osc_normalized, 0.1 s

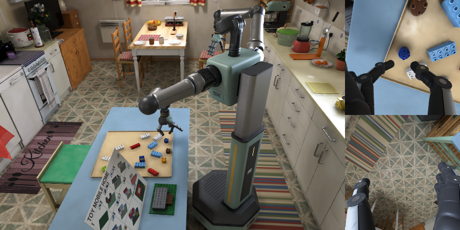R 528 -390 395, 0 0 -100, 0 100 0, 126, tips 0 -75 145, 23 74 147, 0 74 147, -23 74 147. L 280 367 82, -1 -1 -100, 37 93 -1, 31, tips 0 25 145, 23 -102 129, 0 -24 146, -23 -98 133. Base. Camera -769 1164 1112, 64 -52 -56, -65 -76 -3

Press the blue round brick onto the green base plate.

[0.000, 0.000, 0.000, 0.000, 0.000, 0.000, -1.00, 0.000, 0.000, 0.000, 0.000, 0.000, 0.000, 0.000, 0.000, 0.000, 0.000, 0.000, 0.000, 0.003, 0.006, -0.057, 0.001, -0.012, -0.014, 0.50, 0.000, 0.000, 0.000, 0.000, 0.000, 0.000, 0.000, 0.000, 0.000, 0.000, 0.000, 0.000, 0.000, 0.000, 0.000]
